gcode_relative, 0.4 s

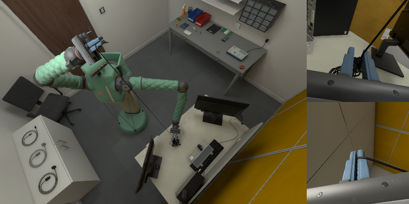R 459 440 1472, 16 84 52, 48 40 -78, 2. L 493 739 148, 100 -5 -2, -4 -99 12, 16. Camera 869 700 1815, -45 -13 -89, -8 99 -10

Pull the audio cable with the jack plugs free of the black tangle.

T1 G91 G1 X0.2 Y3.3 Z-15.9 A0.0 B0.0 C0.0 S0.0
T2 G91 G1 X-8.8 Y-7.0 Z26.0 A0.0 B0.3 C-0.1 S19.8
